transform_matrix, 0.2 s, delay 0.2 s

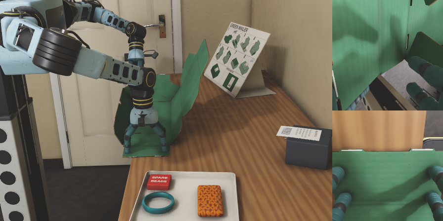R 410 -222 16, 0 0 -100, -100 -1 0, 99, tips 18 -59 131, 19 57 132, -19 58 131, -19 -56 132. L 344 202 106, 1 -53 -85, 2 -85 53, 48, tips 18 32 131, 19 -33 131, -19 -32 131, -19 32 131. Base. Camera 530 -1318 534, -4 94 -34, 100 3 -5
right matrix: 0.010 -1.000 0.001 0.410 -1.000 -0.010 -0.004 -0.222 0.004 -0.001 -1.000 0.016; gripper: 0.099; thumb: 0.018 -0.059 0.131; index: 0.019 0.057 0.132; middle: -0.019 0.058 0.131; ring: -0.019 -0.056 0.132
left matrix: 1.000 0.016 0.009 0.344 0.019 -0.849 -0.529 0.202 -0.001 0.529 -0.849 0.106; gripper: 0.048; thumb: 0.018 0.032 0.131; index: 0.019 -0.033 0.131; middle: -0.019 -0.032 0.131; ring: -0.019 0.032 0.131
base: 0.000 0.000 0.000

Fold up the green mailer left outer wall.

right matrix: 0.007 -1.000 0.002 0.409 -1.000 -0.007 -0.002 -0.222 0.002 -0.002 -1.000 0.007; gripper: 0.101; thumb: 0.018 -0.058 0.131; index: 0.019 0.058 0.132; ring: -0.019 -0.059 0.131
left matrix: 1.000 0.015 0.007 0.351 0.016 -0.847 -0.531 0.131 -0.002 0.531 -0.847 0.135; gripper: 0.047; index: 0.019 -0.032 0.131; middle: -0.019 -0.033 0.131
